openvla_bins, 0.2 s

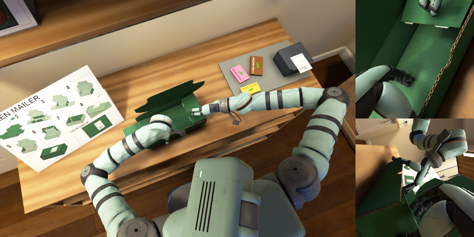R 83 -31 1008, -51 0 86, -85 15 -50, 42, tips 11 9 104, 18 64 105, 3 62 105. L -48 62 1013, 5 62 78, 10 78 -62, 81, tips 12 11 103, 18 -89 104, 4 -89 105. Base. Camera 1826, -3 -33 -94

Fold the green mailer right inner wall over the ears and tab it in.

125 128 136 132 137 121 89 128 128 128 128 128 128 128 128 128 128 128 128 128 128 128 255 128 128 128 128 128 128 127 128 129 128 128 128
